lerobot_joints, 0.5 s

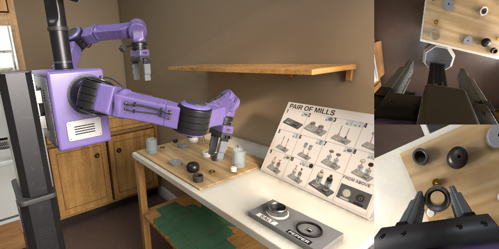R joints 68 53 107 89 -48 -123 91, 495 -283 89, -26 7 -96, 23 97 0, 52. L joints 146 34 66 106 100 109 -153, 401 100 381, 0 0 -100, 0 -100 0, 94. Torso joints 732. Base. Camera -198 -1058 475, 57 79 -24, 80 -60 -5
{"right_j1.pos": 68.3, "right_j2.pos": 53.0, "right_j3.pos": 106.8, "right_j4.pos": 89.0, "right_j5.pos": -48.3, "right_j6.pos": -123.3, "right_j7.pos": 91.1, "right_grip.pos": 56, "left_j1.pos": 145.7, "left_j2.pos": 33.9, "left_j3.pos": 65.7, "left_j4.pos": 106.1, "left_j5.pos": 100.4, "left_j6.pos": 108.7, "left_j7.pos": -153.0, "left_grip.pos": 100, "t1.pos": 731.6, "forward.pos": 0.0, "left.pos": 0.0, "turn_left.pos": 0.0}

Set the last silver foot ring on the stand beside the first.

{"right_j1.pos": 63.6, "right_j2.pos": 65.0, "right_j3.pos": 111.2, "right_j4.pos": 90.0, "right_j5.pos": -51.7, "right_j6.pos": -127.9, "right_j7.pos": 59.0, "right_grip.pos": 43, "left_j1.pos": 145.7, "left_j2.pos": 33.9, "left_j3.pos": 65.8, "left_j4.pos": 106.1, "left_j5.pos": 100.4, "left_j6.pos": 108.7, "left_j7.pos": -152.9, "left_grip.pos": 100, "t1.pos": 731.7, "forward.pos": 0.0, "left.pos": 0.0, "turn_left.pos": 0.0}
